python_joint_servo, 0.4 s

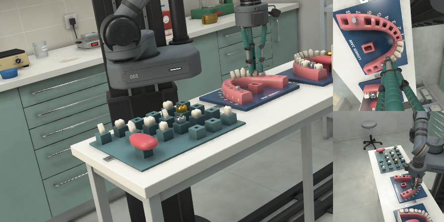R joints 16 -112 35 89 -18 66 111, 170 357 36, 0 -1 -100, -54 -84 1, 19. Torso joints 752. Base. Camera 1458 -62 390, -94 9 -32, 14 98 -14
arm.servo_j([0.283, -1.956, 0.613, 1.553, -0.319, 1.159, 1.929])
arm.gripper.move(0.019)
torso.move(0.752)
base.move(0.000, 0.000, 0.000)

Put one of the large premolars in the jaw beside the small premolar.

arm.gripper.move(0.034)
